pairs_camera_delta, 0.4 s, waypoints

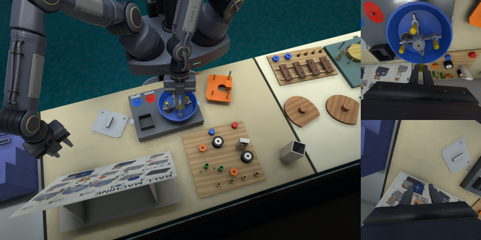R -390 96 760, 1 41 91, 71 -65 29, 41. L -1 -55 873, 2 77 63, 100 -3 1, 10. Base. Camera 913, 0 -41 -91

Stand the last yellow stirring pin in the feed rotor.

R: position x=+1 y=-1 z=+0 rotation rx=-0.2 ry=-0.4 rz=-0.3 | L: position x=+0 y=+1 z=+2 rotation rx=+0.0 ry=+0.0 rz=+0.1 grip=-10 | base forward=+0 left=+1 turn_left=+0.0
